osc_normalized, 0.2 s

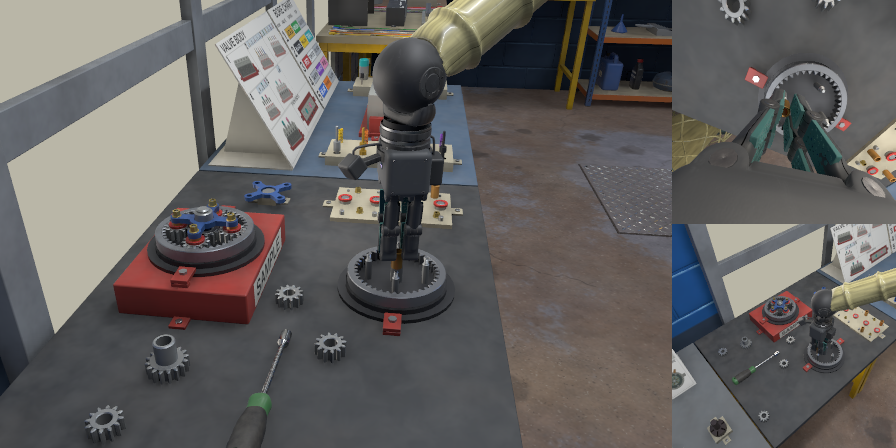R 631 -212 101, 1 0 -100, 43 -90 0, 11. Base. Camera 456 475 509, 32 -82 -47, -93 -36 0

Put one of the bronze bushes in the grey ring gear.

[-0.001, 0.000, -0.076, 0.000, 0.000, 0.000, 1.00, 0.000, 0.000, 0.000]
